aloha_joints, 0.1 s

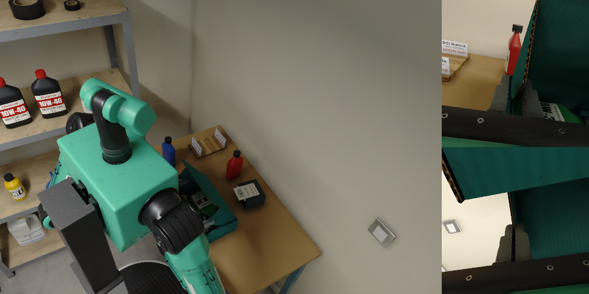R joints 4 28 -84 105 -88 -98 -77, 344 -119 172, 96 -24 12, 24 97 2, 2. L joints -34 3 -11 113 -18 6 14, 415 150 152, 97 -23 -9, -23 -97 0, 18. Torso joints 848. Base. Camera -199 -615 1406, 51 46 -72, 73 -68 8
[-0.597, 0.060, -0.189, 1.965, -0.313, 0.113, 0.247, 0.17, 0.068, 0.495, -1.463, 1.836, -1.541, -1.715, -1.348, 0.02, 0.848, 0.000, 0.000, 0.000]

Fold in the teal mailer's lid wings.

[-0.595, 0.066, -0.192, 1.965, -0.308, 0.112, 0.251, 0.19, 0.069, 0.492, -1.460, 1.831, -1.543, -1.721, -1.353, 0.00, 0.848, 0.000, 0.000, 0.000]
